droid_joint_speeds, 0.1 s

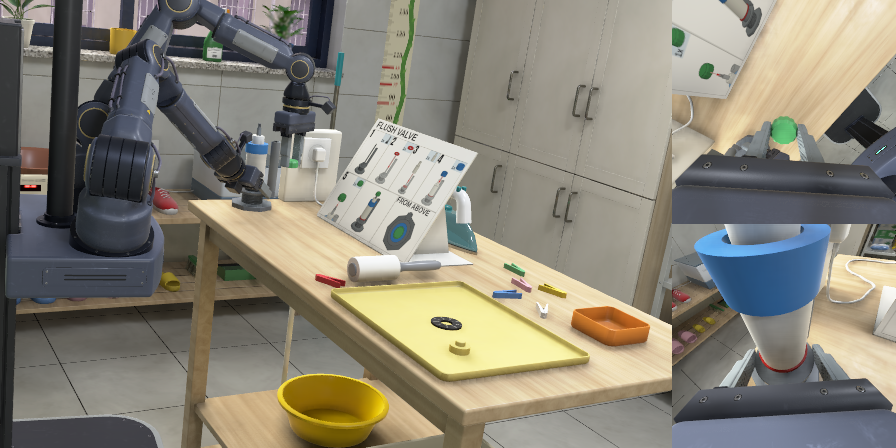R joints -78 81 -39 81 -23 -14 55, 474 337 44, 60 58 -55, 70 -72 0, 79. L joints -15 31 -3 84 -19 70 148, 508 157 164, 1 0 -100, -79 -62 0, 37. Torso joints 437. Base. Camera -143 -1798 566, 36 90 -26, 93 -34 12

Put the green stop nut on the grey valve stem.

[0.00, 0.00, 0.00, 0.00, 0.00, 0.00, 0.00, 0.38, 0.02, -0.38, -0.11, -0.17, 0.07, 0.46, 0.04, 0.77, 0.000, 0.000, 0.000, 0.00]
